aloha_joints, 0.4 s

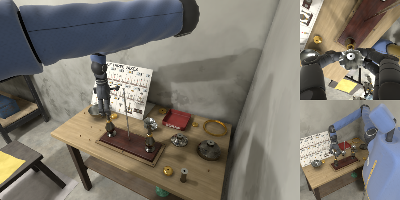R joints 68 98 -89 123 -71 -8 -35, 397 -646 920, -1 1 -100, -85 53 2, 24, tips 0 -24 159, 15 22 160, -15 23 161. Torso joints 806. Base. Camera -375 -378 1493, 67 -50 -54, -61 -79 -2
[1.179, 1.714, -1.551, 2.139, -1.237, -0.137, -0.608, 0.16, 0.000, -0.024, 0.159, 0.015, 0.022, 0.160, -0.015, 0.023, 0.161, 0.806, 0.000, 0.000, 0.000]

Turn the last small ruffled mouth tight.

[1.186, 1.707, -1.555, 2.143, -1.250, -0.150, -1.370, 0.16, 0.000, -0.024, 0.159, 0.015, 0.022, 0.160, -0.015, 0.023, 0.160, 0.807, 0.000, 0.000, 0.000]
